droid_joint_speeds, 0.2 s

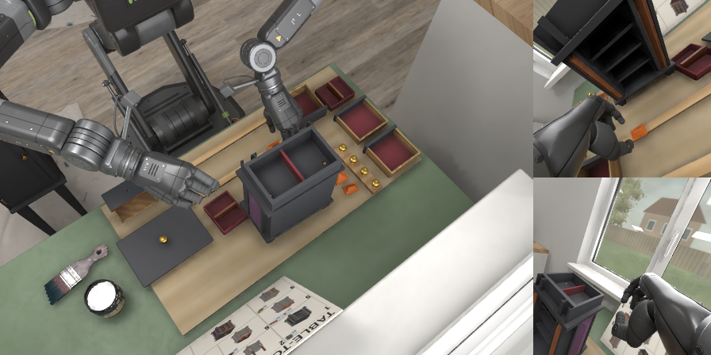R joints 109 58 -102 94 101 -19 15, 620 -190 1087, 35 50 -79, 80 29 53, 8, tips 17 29 106, 19 60 107, 6 44 68, -10 41 60, -20 38 55. L joints 103 27 -117 110 48 -66 99, 498 69 848, 0 0 -100, -100 -1 0, 19, tips 15 -23 125, 15 -71 125, 6 -43 74, -9 -41 66, -22 -39 59. Torso joints 256. Base. Camera 967 -325 1887, -34 26 -90, 59 81 1

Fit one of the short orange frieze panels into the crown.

[0.00, 0.00, 0.00, 0.00, 0.00, 0.00, 0.00, 0.92, 0.000, 0.000, 0.000, 0.000, 0.000, 0.000, 0.000, 0.000, 0.000, 0.000, 0.000, 0.000, 0.000, 0.000, 0.000, -0.20, -0.05, -0.04, -0.11, -0.20, 0.05, 0.07, 0.81, 0.000, 0.000, 0.000, 0.000, 0.000, 0.000, 0.000, 0.000, 0.000, 0.000, 0.000, 0.000, 0.000, 0.000, 0.000, 0.000, 0.000, 0.000, 0.00]
